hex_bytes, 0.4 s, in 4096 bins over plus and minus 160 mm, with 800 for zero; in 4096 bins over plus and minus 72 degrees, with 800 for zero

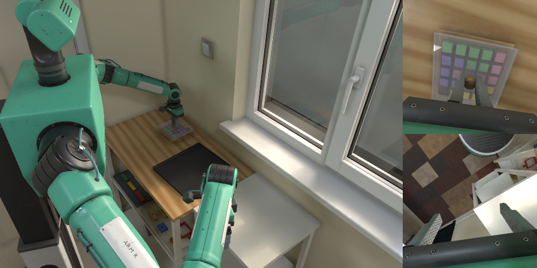R 53 835 639, 0 100 0, -25 0 97, 110. L -145 1073 1515, 0 100 0, -64 0 77, 19. Base. Camera 1129, 0 60 80, 100 0 0

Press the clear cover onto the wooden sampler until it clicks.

8008008008008008000008067FE861800800800EB9800800800
